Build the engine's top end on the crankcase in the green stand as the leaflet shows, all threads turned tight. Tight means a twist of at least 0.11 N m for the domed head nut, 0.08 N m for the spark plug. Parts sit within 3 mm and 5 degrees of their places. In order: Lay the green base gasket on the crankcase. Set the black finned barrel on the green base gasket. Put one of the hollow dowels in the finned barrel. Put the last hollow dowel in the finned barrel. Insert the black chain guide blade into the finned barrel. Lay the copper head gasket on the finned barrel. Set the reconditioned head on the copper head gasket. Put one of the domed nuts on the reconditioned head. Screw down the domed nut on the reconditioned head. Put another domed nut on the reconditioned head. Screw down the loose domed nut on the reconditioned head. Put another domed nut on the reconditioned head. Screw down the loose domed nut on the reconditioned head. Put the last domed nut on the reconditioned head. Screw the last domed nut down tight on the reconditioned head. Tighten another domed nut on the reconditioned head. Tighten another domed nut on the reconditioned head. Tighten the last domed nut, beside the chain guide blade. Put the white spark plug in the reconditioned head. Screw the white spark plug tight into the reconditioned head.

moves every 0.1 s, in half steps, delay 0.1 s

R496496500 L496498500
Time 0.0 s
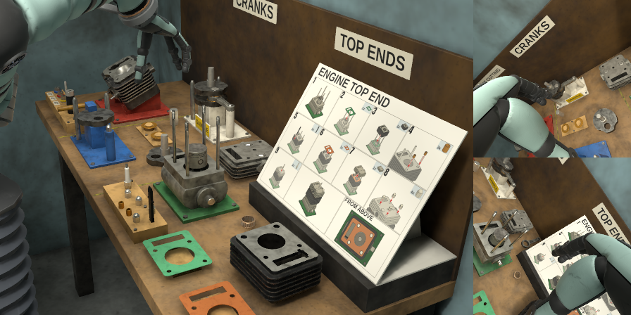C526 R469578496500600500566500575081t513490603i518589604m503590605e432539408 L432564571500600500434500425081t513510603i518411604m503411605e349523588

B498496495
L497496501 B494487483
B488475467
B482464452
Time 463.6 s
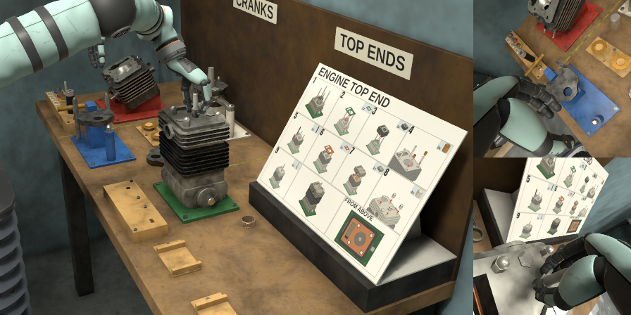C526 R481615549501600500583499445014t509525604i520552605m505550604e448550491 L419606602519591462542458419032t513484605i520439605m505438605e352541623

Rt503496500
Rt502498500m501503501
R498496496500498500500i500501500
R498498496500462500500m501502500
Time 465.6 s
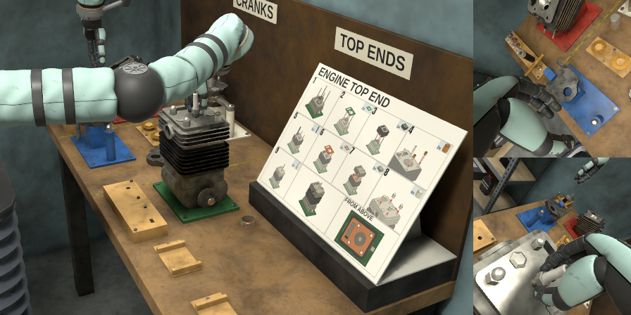C526 R481615550500600499442500581015t513525604i520553605m506552605e461578469 L419606602519591462542458419032t513484605i520439605m505438605e352541623

R498496492501610498500t501506498i499495499m499499499
R498496496503610499500t501511497i499491498m499496498
R497498501503608499500t501511497i499492498m500495498
R497498501501608498500
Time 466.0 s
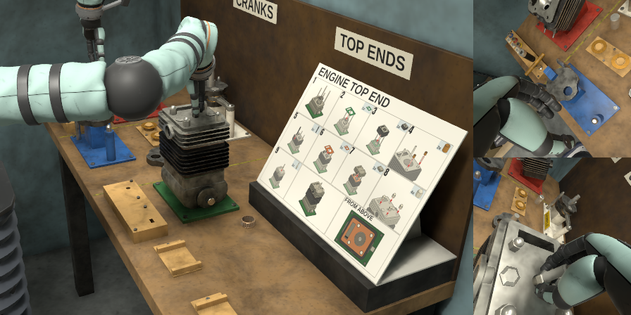C526 R481615549500600499516501599010t513529603i520553605m505550604e462569455 L419606601519591462542458419032t513484605i520439605m505438605e352541623

R498496499503610499500t502510497
R498496499503610499500
R498496499500610500500i499494498
R498496499498610499500t503511496
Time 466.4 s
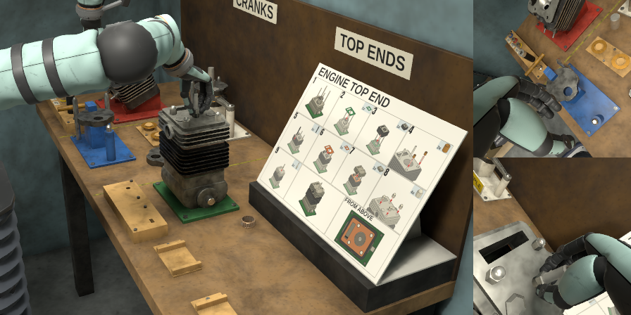C526 R481615549500600500584500555009t512528604i520551605m505548604e460558462 L419606601519591462542458419032t513484605i520439605m505438605e352541623

R500496500498610499500e462460606
R500496500498612499500
R498496499498604496500t504510497i499496499m500498500
R499496497498534499500t502505499i500499500m500499500
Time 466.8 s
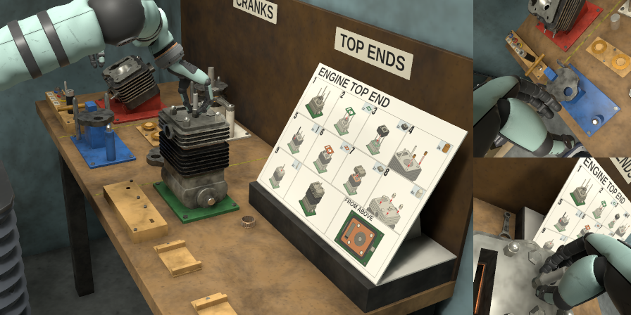C526 R481615549499600501597501474009t511527603i520550605m505548604e452549483 L418606602519591462542458419032t513484605i520439605m505438605e352540623

R501496498500448500500t501500500i500501500m500501500
R502498497499404502500t500499500i500501500
R500498496499390502500t500499500i500502500m500502500
R499498497500388500500t500499500i500503500m500503500
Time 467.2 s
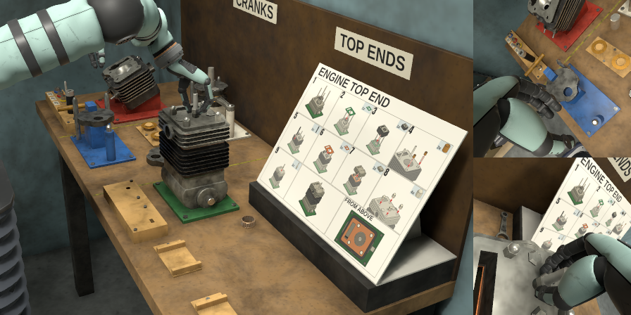C526 R481615549500600500600500492012t511525604i520551605m505549604e454550478 L419606602519591462542458419032t513484605i520439605m505438605e352540623

R499498497500390500500t500497500i500504500m500504500
R499498497499390502500
R499496497499388502500m500503500
R501496498502388501500t501499500i500502500m500504501
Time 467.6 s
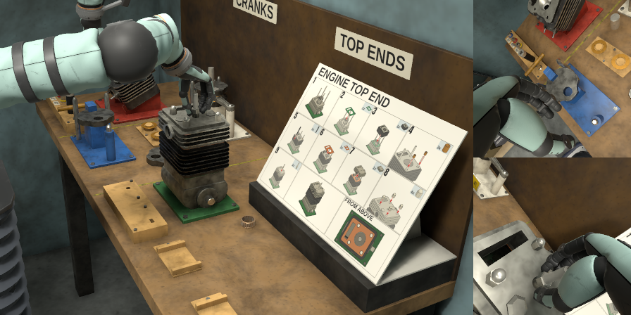C526 R481615549500600499573501568019t511523604i520555605m505553604e461560459 L419606602519591462542458419032t513484605i520439605m505438605e352540623

R500496500502390501500t501502500i500499500m500501501
R500496500502390501500t501505500i500496500m500497501
R499498502502390501500
R497498501501390503500i500496500m500496500
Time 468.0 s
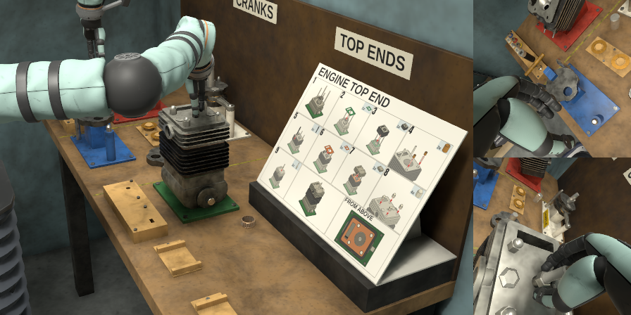C526 R481615549501600498498502600018t512524604i520555605m505554605e462571457 L419606601519591462542458419032t513484605i520439605m505438605e352540623

R497496501502396501500i500501500m500499500
R496496500503464499500t500502499i499498499m500499499e495522537
R498498496500552500500t501506498i499496498m500497498
R500496493498600499500t501512496i499494498m500495498
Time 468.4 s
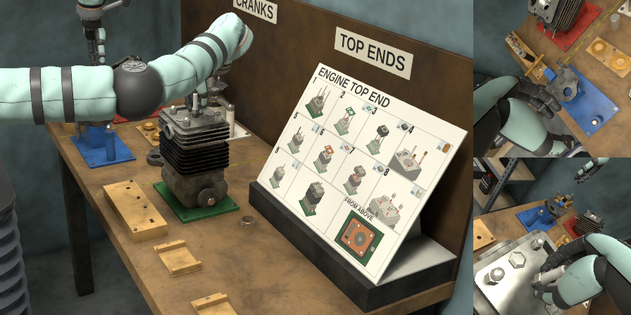C526 R481615550500600500441500581014t513526604i520553605m505551605e461578469 L419606602519591462542458419032t513484605i520439605m505438605e352541623

R497496493501610498500
R496496495501610498500i499494498
R497496498501608498500t503508498i499493498
R496496500503610499500m500497499
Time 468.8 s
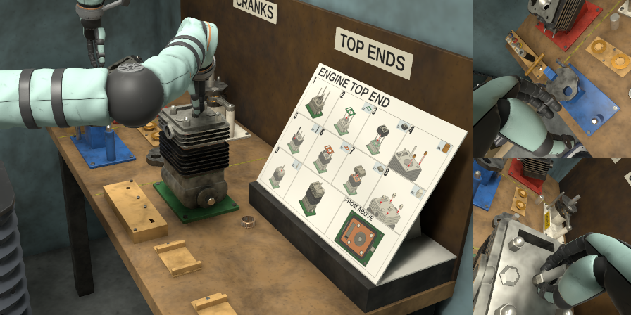C526 R481615549500600499516501599008t511530603i520553605m505548604e463572455 L419606601519591462542458419032t513484605i520439605m505438605e352541623

R496496500503610499500
R497496501501610498500t504510497
R497496501499610497500
R497496501499610497500
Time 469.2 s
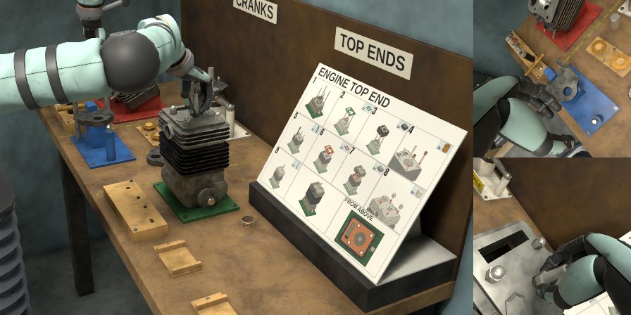C526 R481616549499600500584501555008t511529603i520551604m505547603e461561461 L419606601519591462542458419032t513484605i520439605m505438605e352541623

R497496501499610497500e463454604
R500496500499610497500
R500494500499608497500
R500494500499572497500
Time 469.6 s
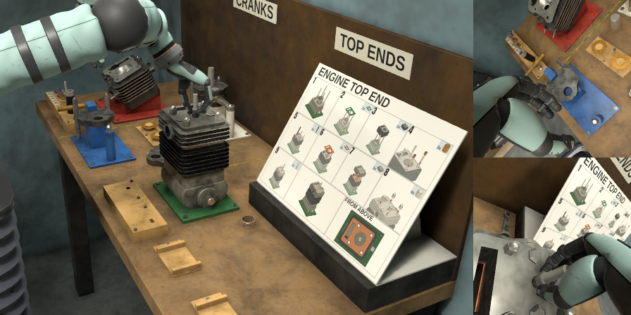C526 R480616549499600500597501475008t511529603i520551604m505547603e454552482 L419606601519591462542458419032t513484605i520439605m505438605e352540623

R502494501499528497500
Rt506511497m500497499
hold
R499498497500500500500
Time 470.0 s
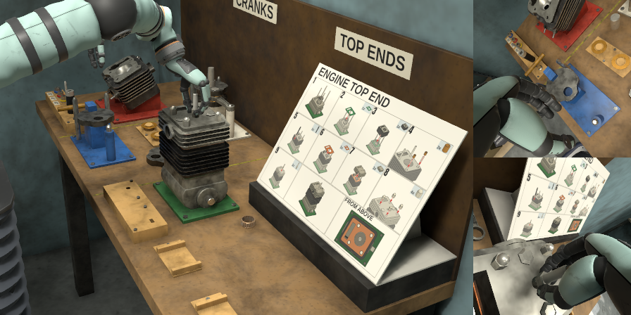C526 R480616549500600500584500445008t510529603i520551604m505548604e449550490 L419606601519591462542458419032t513484605i520439605m505438605e352541623

hold
hold
hold
Rt506510497
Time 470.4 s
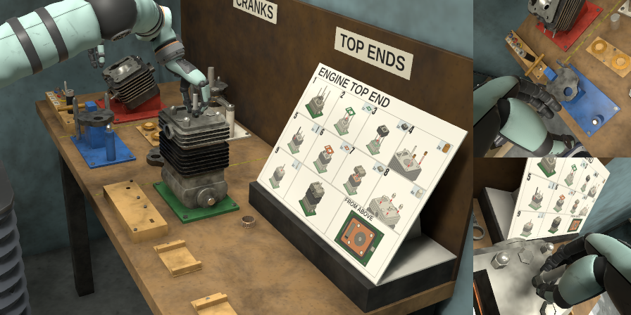C526 R480616549500600500584500445008t511529604i520551605m505547604e449550490 L419606602519591462542458419032t513484605i520439605m505438605e352541623

R503496499t503505498i499497499m500499499
R504496500t499500500i500501500m500501500
R504496500t500499500
R503496499498502499500t501499500i500502500m500502500
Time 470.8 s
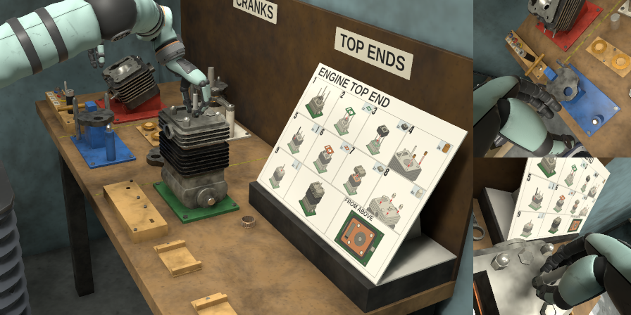C526 R480616549500600500584500445010t510527604i520552605m505548604e449551491 L419606602519591462542458419032t513484605i520439605m505438605e352541623

Rt502499500i500503500m500502500
Rt502498500i500504500m500503500
Rt502496500i500504501m500508501
Rt502495500
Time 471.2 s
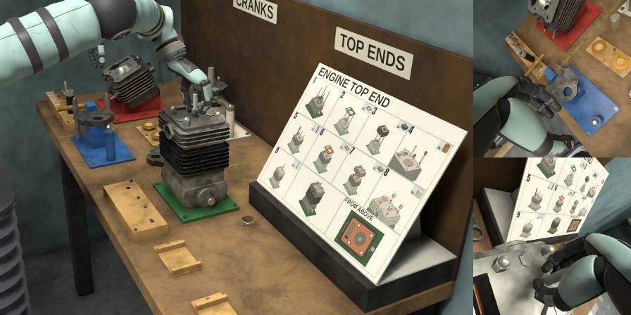C526 R481615549500600499583499444017t511524604i520555605m505551604e449551491 L419606602519591462542458419032t513484605i520439605m505438605e352541623

hold
R499496497t501498500
R499496497500470500500
R500498496502426501500
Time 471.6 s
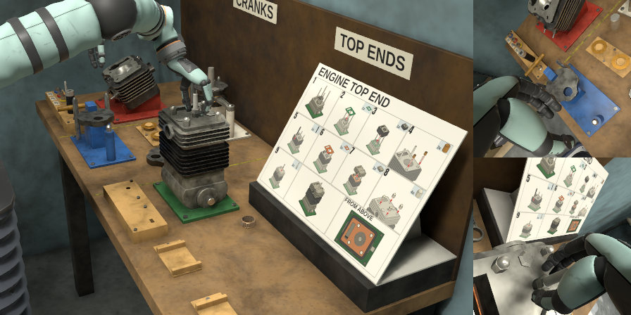C526 R481615549500600499585499447025t512520604i520557605m505558605e449551491 L419606602519591462542458419032t513484605i520439605m505438605e352540623

R502498494502400501500
R500496496500392500500
R500496496500390500500
R499498497502390501500
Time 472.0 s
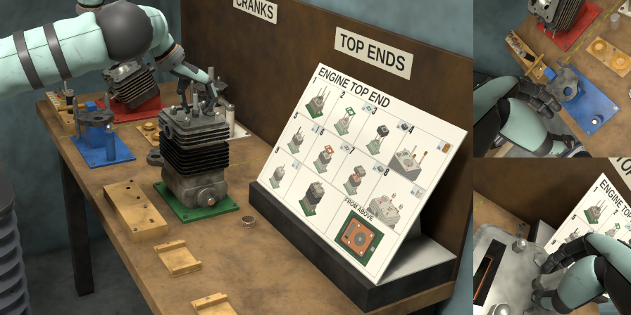C526 R481615549500600499598500520025t513520604i520557605m505558605e457555473 L419606601519591462542458419032t513484605i520439605m505438605e352540623

R498498499501390503500
R500498500499390502500
R501496498502392501500
R501496498503390502500i500499500
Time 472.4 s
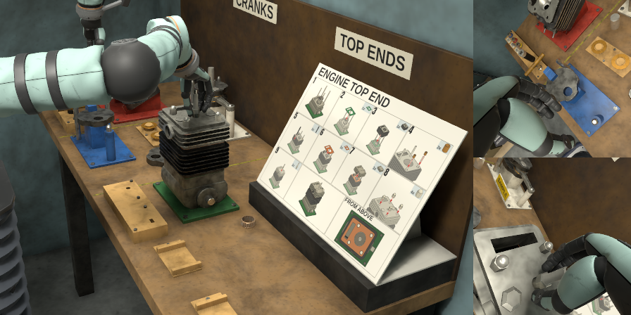C526 R481615549500600498551502586025t513520604i520557605m505558605e462565457 L419606602519591462542458419032t513484605i520439605m505438605e352541623

R500498500502390501500t500504501i500494500m500496501
R500498500502390501500
R499496502502390501500t500504500i500494500m500495500
R497496501502392501500t500506500i500499500m500495500
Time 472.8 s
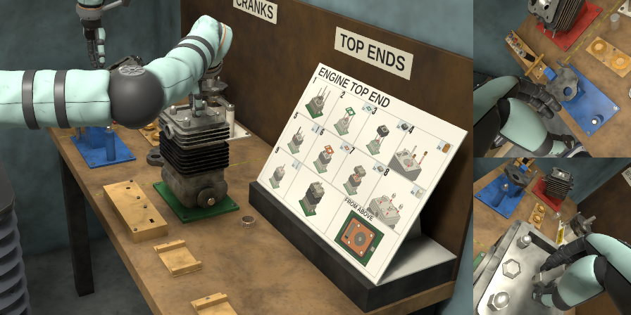C526 R482615549500600499471501596019t513523605i520554606m505554606e462576459 L419606601519591462542458419032t513484605i520439605m505438605e352540623

R496498500500448500500t500504499i500496499m500498499
R495498497498538499500t500507498i499494498m500497498
R497496493499594497500t501511496i499493497m500496497e512480420
R498496492501608498500t502513496i499494498m500496498
